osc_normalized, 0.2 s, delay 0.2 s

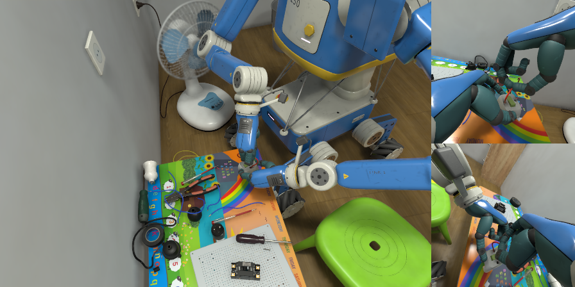R 381 168 306, -6 8 -99, 73 69 1, 0, tips 18 40 107, 19 51 109, 6 45 63. L 387 166 263, 3 -82 -57, -100 -4 0, 26, tips 15 -18 124, 15 -73 125, 6 -45 63. Base. Camera 609 566 950, -20 -60 -77, -90 43 -11

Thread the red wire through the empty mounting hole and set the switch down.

[0.002, 0.001, 0.026, 0.000, 0.000, 0.000, 1.00, 0.000, 0.000, 0.000, 0.000, 0.000, 0.000, 0.000, 0.000, 0.000, 0.000, 0.000, 0.000, 0.000, 0.000, 0.000, 0.78, 0.000, 0.000, 0.000, 0.000, 0.000, 0.000, 0.000, 0.000, 0.000, 0.000, 0.000, 0.000]
